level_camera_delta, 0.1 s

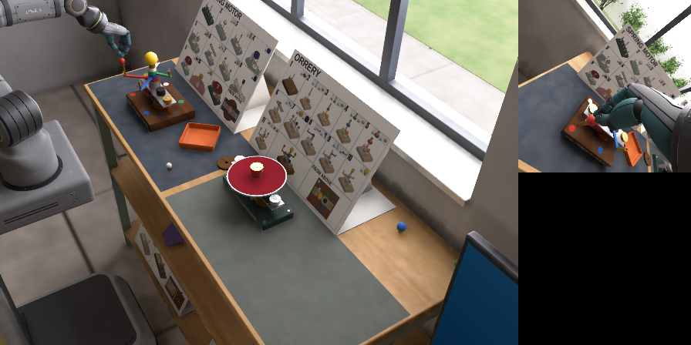R -411 868 1511, 0 100 0, 88 0 47, 0, tips 13 37 104, 20 41 105, 5 40 105. Base. Camera 1043, 0 66 75, 100 0 0

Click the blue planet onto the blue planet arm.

R500495500t501505498i499497499m499498499 B500500500
